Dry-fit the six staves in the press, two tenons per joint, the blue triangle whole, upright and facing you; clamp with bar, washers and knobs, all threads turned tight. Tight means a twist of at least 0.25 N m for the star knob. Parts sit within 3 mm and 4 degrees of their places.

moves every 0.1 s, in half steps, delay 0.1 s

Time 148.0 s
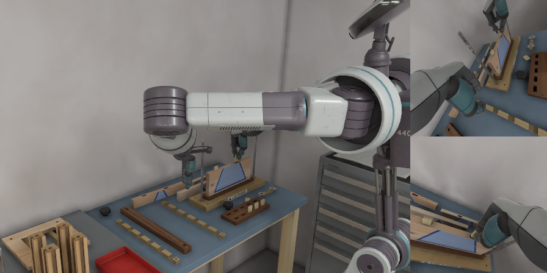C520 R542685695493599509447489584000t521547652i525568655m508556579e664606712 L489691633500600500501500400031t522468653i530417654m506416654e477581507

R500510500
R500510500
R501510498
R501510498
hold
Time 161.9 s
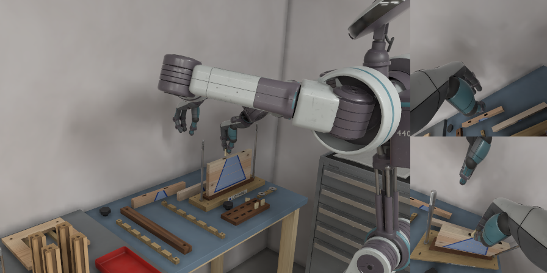C520 R529671679493600506448491585000t521549653i524569654m509556579e646603711 L484657686499600501571502429031t521468653i530416654m506416654e483569557

L448594479e496550492
L448596479e496548495
L449594482500500500500e498548496
L450598480e500554497
L447596480500498500500e501554498
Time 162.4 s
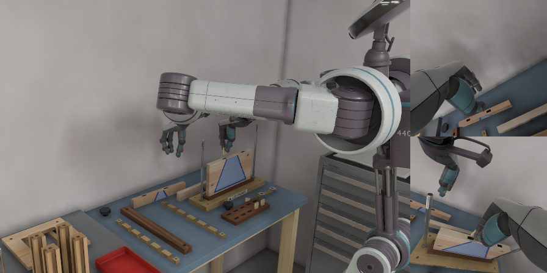C520 R528670680493599507448490585000t521549653i524569654m509556579e646603711 L471681680500600501571501430031t521468653i530416654m506416654e481583554

L447592480e503552500
L450596480e505554504
L452588481
L461572486500498500500
L474552488
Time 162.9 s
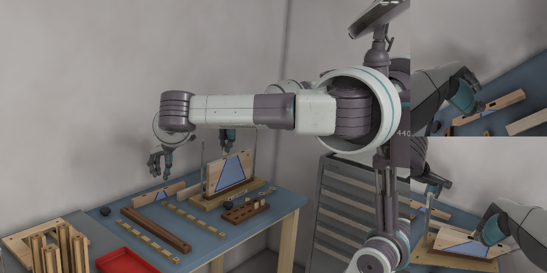C520 R528670680493599507448490585000t521549653i524569654m509556579e646603711 L457705675500600500572500430031t521468653i530416654m506416654e482596555

L486530495
hold
Rt508539480
hold
hold
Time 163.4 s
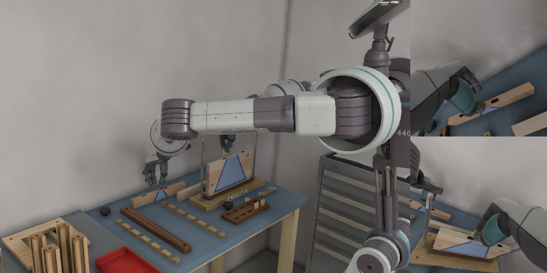C520 R528670680493599507448490585000t521549653i524569654m509556579e646603711 L454713674500600500572500431031t521468653i530416654m506416654e483601555

R500512497506500502500
R499520494511500506500
R501518496
R500506500503498502500
hold
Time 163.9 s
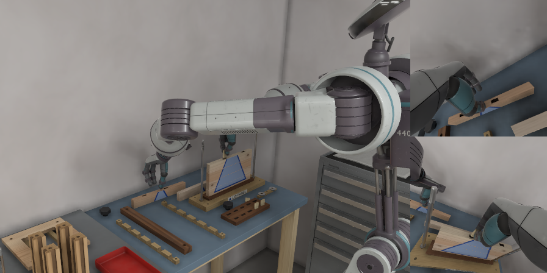C520 R527673679490599511448485584000t521549653i524570654m509556579e645605710 L454713674500600500572500431031t521468653i530416654m506416654e483601555

hold
R500502500497500500500
R499504502494498501500
R499506502
R500508500
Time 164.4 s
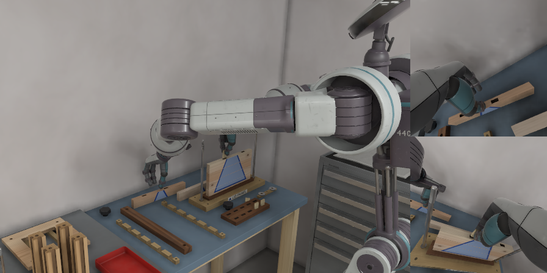C520 R527674680489599510447486584000t521549653i524570654m509556579e647605710 L454713674500600500572500431031t521468653i530416654m506416654e483601555

R500510500
R500510500
R500510500
R501510498
hold
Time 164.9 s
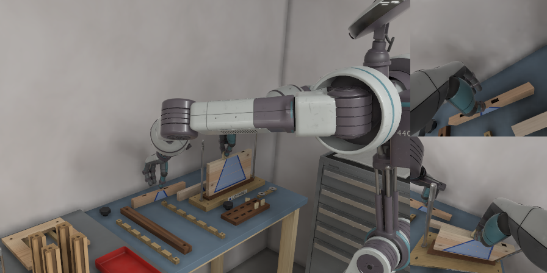C520 R527675680489599509447486584000t521549653i524570654m509556579e647606710 L454713674500600500572500431031t521468653i530416654m506416654e483601555

R500510500
L497500500
hold
hold
R500512500
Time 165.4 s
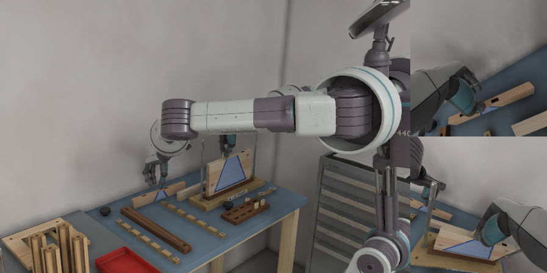C520 R527676680489599509447486584000t521549653i524570654m509556579e647607710 L454713673500600500572500431031t521468653i530416654m506416654e483601555

R500518500
R500522500
R500524500
R500526500
R502526501e497504500
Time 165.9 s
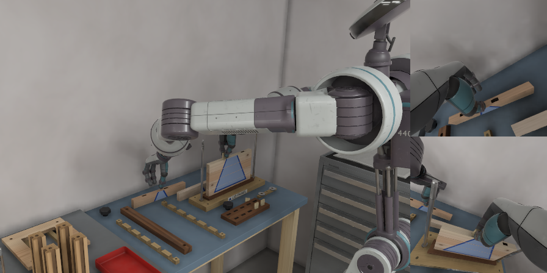C520 R527677680489599509447486584000t521550652i524570655m509556579e647608710 L454713673500600500572500431031t521468653i530416654m506416654e483601555

R502526501t510537482
R502522501
hold
R502516501t508537481
hold
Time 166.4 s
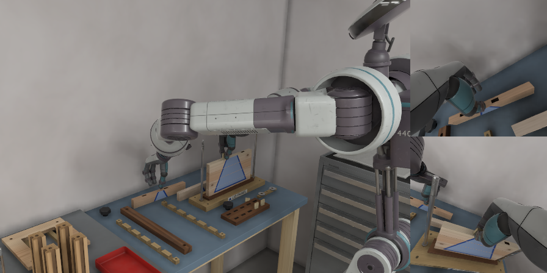C520 R527679680489599510447486584000t519550652i524570655m509556579e646608710 L454713673500600500572500431031t521468653i530416654m506416654e483601555

hold
R502512501t506529487i506470486
R502508501t502510497i502489497
R502506501t500499500i500501500
R500502503
R500486503t501499500
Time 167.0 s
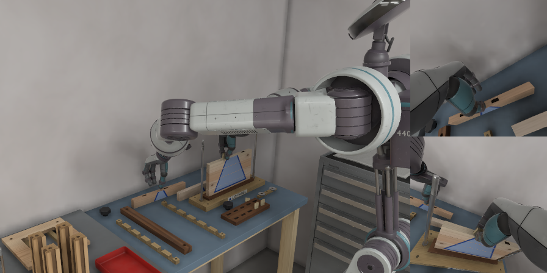C520 R527679679489599509447486584000t518549652i524572655m509556579e646608710 L454713674500600500572500431031t521468653i530416654m506416654e483601555

R502472501t501499500i500500499
R501462498t501498500i500502500
R501464498t501493500i499505500m500499503e500476503
R500478500t502493500i499505500m500500505
Rt502495501i499502500m500497507
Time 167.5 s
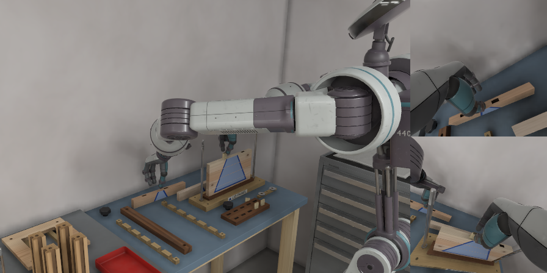C520 R527671680489599509447486584001t519543652i524576655m509555580e647605711 L454712674500600500572500431031t521468653i530416654m506416654e483601555

Rm500499508
Ri500499500m500501505
Rt502510500i505496500m500499503
Rt503517497i506480493
hold
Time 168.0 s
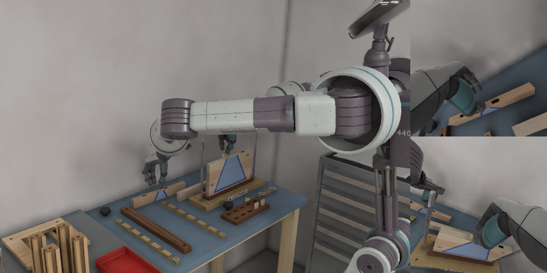C520 R527671680489599509447486584000t522545653i526575655m509553589e647603711 L453712674500600500572500431031t521468653i530416654m506416654e483601555

hold
hold
hold
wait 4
R504508501
R506516502
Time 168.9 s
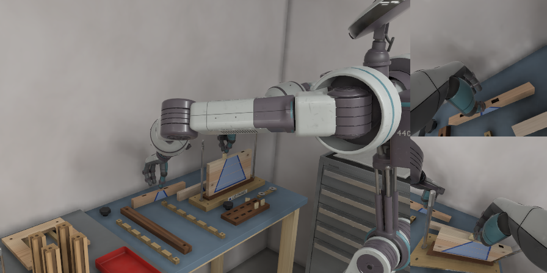C520 R527671680489599509447486584000t523551652i530565651m509552589e647604711 L454713674500600500572500431031t521468653i530416654m506416654e483601555

R503522502
R500522503
R502528501i499489495
R502536501i499483491
R500542503t502511496i499479487
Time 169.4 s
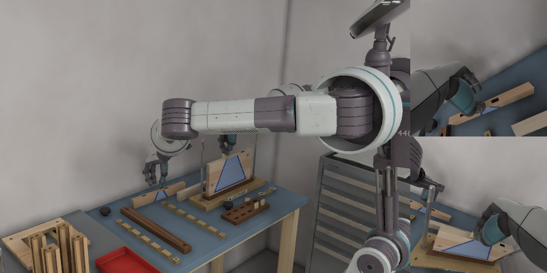C520 R528674680488599510447485583000t522550652i529564651m509552589e648605710 L454712673500600500572500431031t521468653i530416654m506416654e483601555

R500546503t504517493i500478487
R500540503t507528489i500478487
Rt509536485i498482490
Ri498484492
Ri498486495
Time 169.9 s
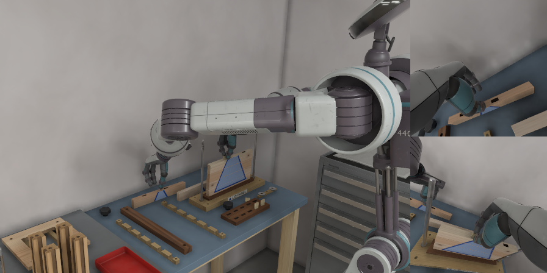C520 R528678680489599509447486584000t520542654i531559647m509552589e648608710 L454713673500600500572500431031t521468653i530416654m506416654e483601555

Rt506527490i498490497
R499518502t502509498i499496499
R500518500t500498500i500498498
R502514501t500498500i499499498e496496502
R502508501t501499500i500500499
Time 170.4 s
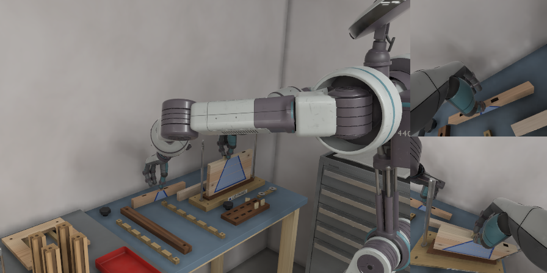C520 R528678680489599509447487584000t519540654i532561648m509552589e648608710 L454713673500600500572500431031t521468653i530416654m506416654e483602555

R499496502t501501500
R500494500t501500500i500505502m500501501
hold
Ri499506502
R500496500i499501500
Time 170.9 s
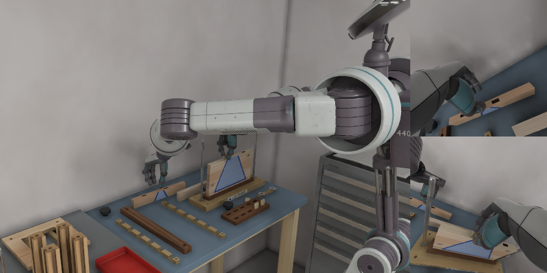C520 R528678680489599509447486584000t520539654i532567650m509553590e647607710 L454712674500600500572500431031t521468653i530416654m506416654e483601555

R502486501498498499500
R511474508498488499500
R525468516500478497500t500499500i499501501
R542468531498464496500t501497499i498507503m500501501
R557474540495450494500t501498500i496509504m500501502e618448516
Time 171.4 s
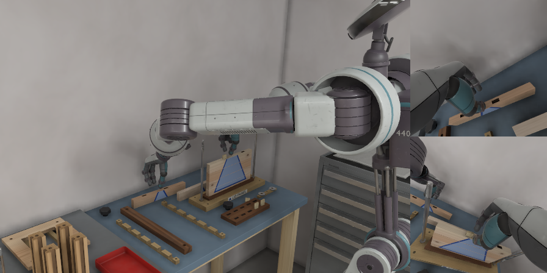C520 R531672682490599508438487577001t520539654i530569651m509553590e653603712 L453713674500600500572500431031t521468653i530416654m506416654e483601555

R567480548495442494500i497508503e632444511
R568480549495438494500i495505502e626446502
R567484548496438492500t500501500i496502501e611452496
R564480548496440492500i497500500m500500501e593452492
R559482544498444493500e572452491
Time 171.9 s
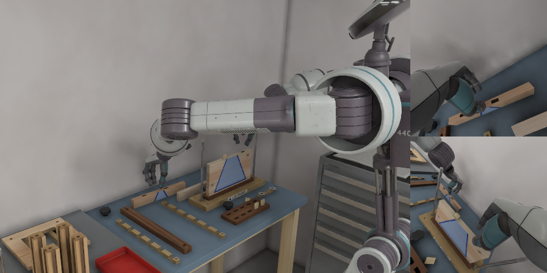C520 R548667694495600502407495535008t521538654i524579655m509554592e683590714 L454712674500600500572500431031t521468653i530416654m506416654e483601555

R554486541498448493500e554454491
R542486534498458496500e536466492
R531490526498470496500
R518500513498482496500
hold
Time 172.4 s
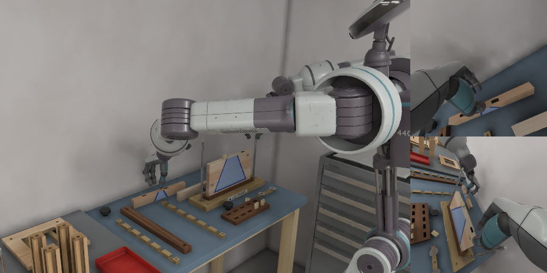C520 R560664703500600500400500498007t521538654i524578655m509554593e696581712 L454713673500600500572500431031t521468653i530416654m506416654e483601555

hold
R500500500
hold
hold
R501510488500506500500
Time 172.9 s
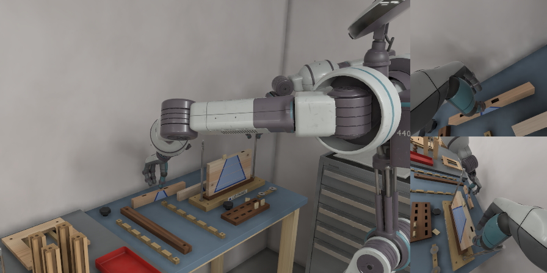C520 R560663703500600500400500497007t521538654i524578655m509554593e696581712 L454713674500600500572500431031t521468653i530416654m506416654e483601555

R502522474499514502500
R500538453500524503500
R501550436500534503500
R502560421500540503500
R501564416501544506500
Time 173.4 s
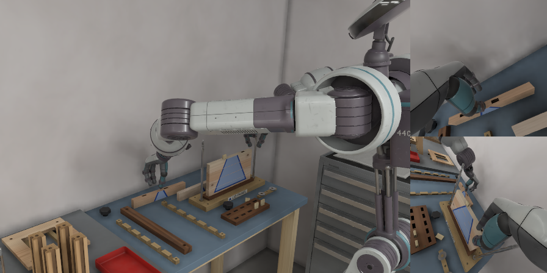C520 R560672692499600499401499517007t521538654i523578655m509554593e696585712 L454713674500600500572500431031t521468653i530416654m506416654e483601555

R500566413501546506500
R500566413502546504500
R500566413502546504500e431578498
R499566412504546505500e419584494
R499566412504546505500e408594486
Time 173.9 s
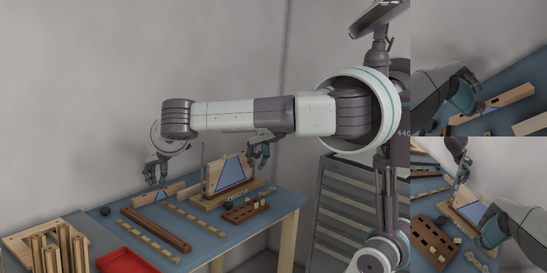C520 R560688670494600501417494555007t521538654i523578655m509554593e685603712 L454713674500600500572500431031t521468653i530416654m506416654e483601555

R500566413503546502500e402602477
R501568418504542501500e404602468
R501568426504538501500e412598461
R502568444503528500500e434582461
R502566464501518498500e458562469
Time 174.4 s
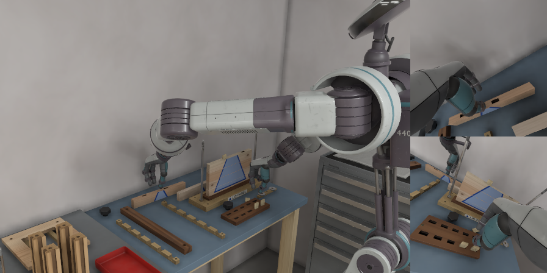C520 R560705650492599506443490582007t521538654i523578655m509554593e663628706 L453713674500600500572500431031t521468653i530416654m506416654e483601555

R502560484501508498500e480540477
R501554496e494526485
R500538500e499516492
R500524500500500500500e499510494
hold
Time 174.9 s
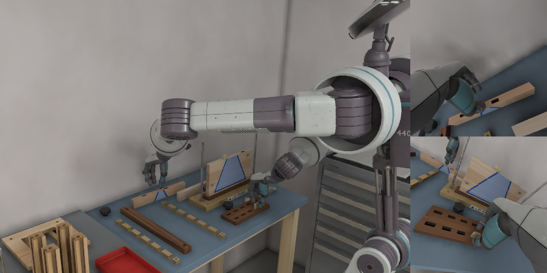C520 R560718647493599507448490585007t521538654i523578655m509554593e657638700 L454713674500600500572500431031t521468653i530416654m506416654e483601555

R500504500
hold
hold
Rt500503499i500499500
Rt500507499i500496500
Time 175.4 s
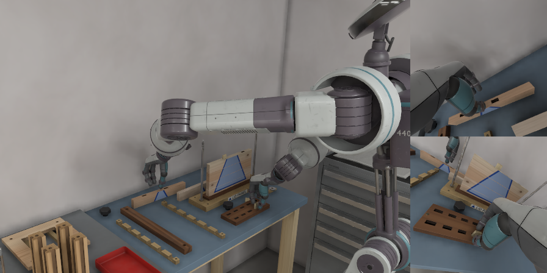C520 R560719647493599507448490585007t521538654i523578655m509554593e657639700 L454713674500600500572500431031t521468653i530416654m506416654e483601555

Rt500506500
Ri500496500
Rt500503500i500496500
Rt500505500i500496500
Rt500505500i500496500
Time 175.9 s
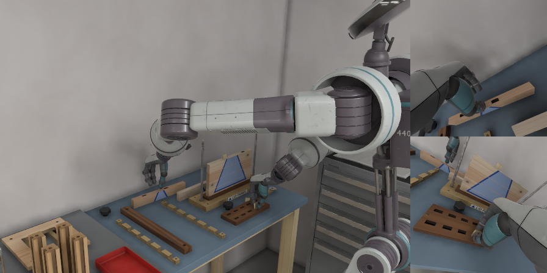C520 R560719647493599507448490585000t521545653i524572655m509554593e657639700 L454713674500600500572500431031t521468653i530416654m506416654e483601555

Rt501506498i501494498m500500499
Rt503521491i504479491m500500497
Rt505534483i507466482m500499496
R500498500t506539480i508463480m500500496
R501492498i507464481m500500496
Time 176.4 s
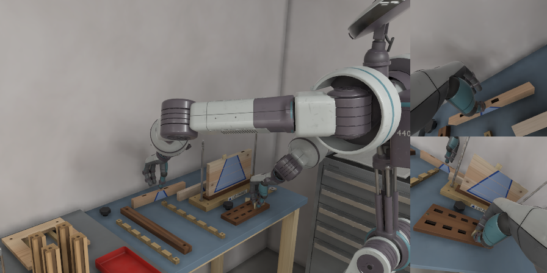C520 R561719647493599507448490585000t521548652i525569654m509553590e657639700 L454713674500600500572500431031t521468653i530416654m506416654e483601555

R501482498t506538481m500500496
R502462501m500500496
R498442509m500500496e501470516
R494428528e508454523
R491422548m500500496e517444528
